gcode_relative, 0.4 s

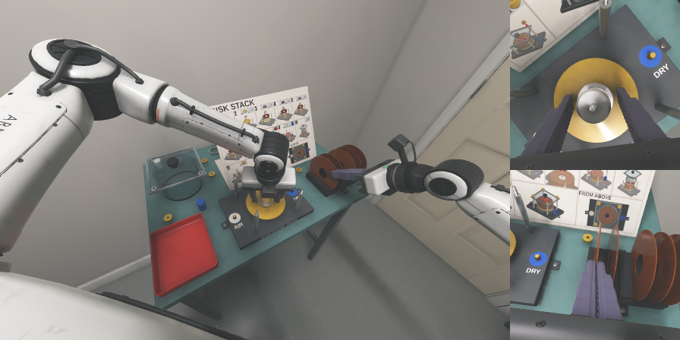R 586 -141 971, 56 52 -64, 67 -74 0, 1. L 474 69 914, 27 6 -96, 21 -98 0, 65. Base. Head 15 45. Camera 149 21 1368, 69 18 -71, 25 -97 0

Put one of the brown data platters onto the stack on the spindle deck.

T1 G91 G1 X0.0 Y0.0 Z0.0 A0.0 B0.0 C0.0 S0.2
T2 G91 G1 X1.2 Y3.8 Z60.5
